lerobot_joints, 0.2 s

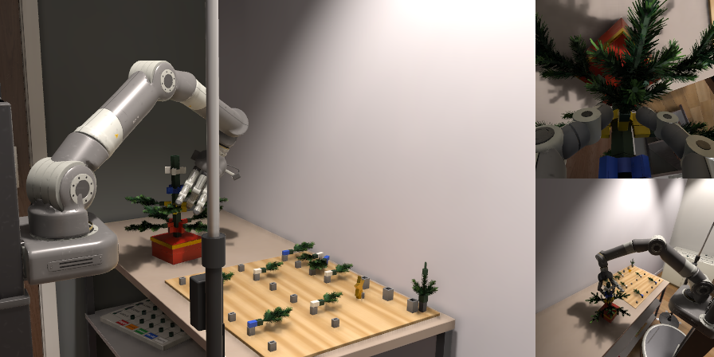R joints -31 50 -2 68 -7 97 113, 531 394 949, -43 16 -89, -48 -87 7, 25, tips 0 -25 175, 30 112 167, 0 23 178, -30 114 166. Torso joints 738. Base. Camera -204 -1408 1436, 48 85 -21, 87 -49 1
{"j1.pos": -31.4, "j2.pos": 49.8, "j3.pos": -1.5, "j4.pos": 68.2, "j5.pos": -7.1, "j6.pos": 97.3, "j7.pos": 113.2, "grip.pos": 16, "thumb_x.pos": 0.0, "thumb_y.pos": -25.1, "thumb_z.pos": 175.4, "index_x.pos": 30.3, "index_y.pos": 112.3, "index_z.pos": 166.6, "middle_x.pos": 0.0, "middle_y.pos": 22.8, "middle_z.pos": 177.6, "ring_x.pos": -30.3, "ring_y.pos": 114.1, "ring_z.pos": 165.9, "t1.pos": 738.3, "forward.pos": 0.0, "left.pos": 0.0, "turn_left.pos": 0.0}

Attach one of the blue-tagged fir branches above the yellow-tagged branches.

{"j1.pos": -31.4, "j2.pos": 49.8, "j3.pos": -1.5, "j4.pos": 68.2, "j5.pos": -7.1, "j6.pos": 97.3, "j7.pos": 113.2, "grip.pos": 17, "thumb_x.pos": 0.0, "thumb_y.pos": -25.5, "thumb_z.pos": 175.4, "index_x.pos": 30.3, "index_y.pos": 123.3, "index_z.pos": 157.6, "middle_x.pos": 0.0, "middle_y.pos": 23.5, "middle_z.pos": 177.4, "ring_x.pos": -30.3, "ring_y.pos": 123.1, "ring_z.pos": 157.9, "t1.pos": 738.3, "forward.pos": -0.1, "left.pos": 0.0, "turn_left.pos": 0.0}
